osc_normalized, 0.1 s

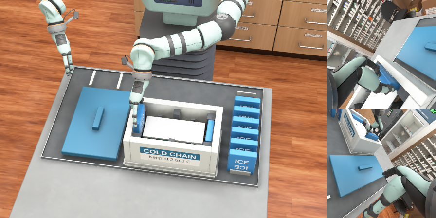R 454 -349 202, 0 -1 -100, 90 43 0, 81, tips 13 -16 101, 17 93 103, 3 95 103. L 604 -62 171, -5 13 -99, -99 15 6, 46, tips 16 -11 106, 16 -29 61, 2 -110 100. Base. Camera 1768 199 1579, -64 -10 -76, -15 99 0

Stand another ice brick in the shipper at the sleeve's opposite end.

[0.000, 0.000, 0.000, 0.000, 0.000, 0.000, -1.00, 0.000, 0.000, 0.000, 0.000, 0.000, 0.000, 0.000, 0.000, 0.000, 0.001, -0.002, -0.038, 0.031, 0.006, 0.000, 0.22, 0.000, 0.000, 0.000, 0.000, 0.000, 0.000, 0.000, 0.000, 0.000, 0.000, 0.000, 0.000]
